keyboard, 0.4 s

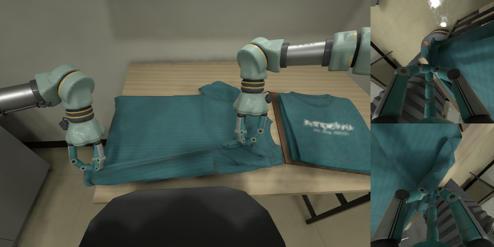R 187 451 309, 2 88 -48, 8 -48 -87, 2, tips 0 -13 145, 5 2 148, -7 4 147. L -263 480 238, 2 90 -44, -5 44 90, 1, tips 0 3 146, 9 -7 142, -4 -10 146. Base. Head -3 50. Camera 538, 0 77 64, 100 0 0

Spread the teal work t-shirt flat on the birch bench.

R> f19 w23 k2 z46 thumb 0 -1 0 L> a1 f8 w12 k3 z39
